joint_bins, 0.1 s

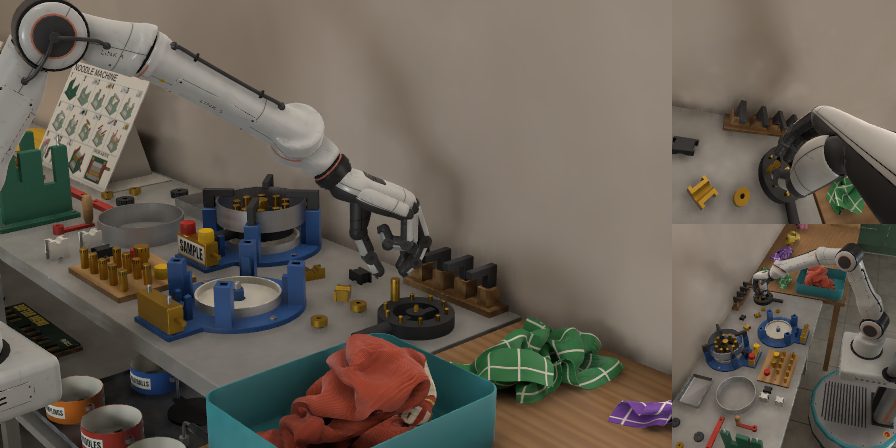R joints 21 26 96 -36 20 35, 726 -276 894, 9 -5 -99, 81 -58 10, 21, tips 21 45 177, 34 88 178, 9 88 178, -14 57 91, -31 56 83. Torso joints 437. Base. Camera -455 -1437 1513, 64 70 -31, 74 -68 -1

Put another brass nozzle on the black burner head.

123 120 137 120 130 139 45 128 128 128 128 128 128 128 128 128 128 128 129 128 127 129 128 128 128 128
